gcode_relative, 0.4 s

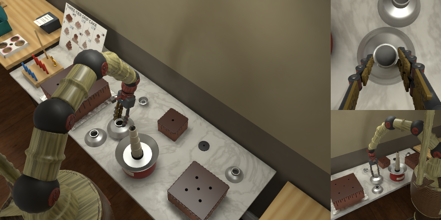R 497 364 78, -36 0 -93, 0 100 0, 50. Base. Camera 145 -493 1356, 36 48 -80, 78 -62 -2

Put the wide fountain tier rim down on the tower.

G91 G1 X-1.3 Y-6.0 Z89.2 A0.2 B0.2 C-0.1 S39.7
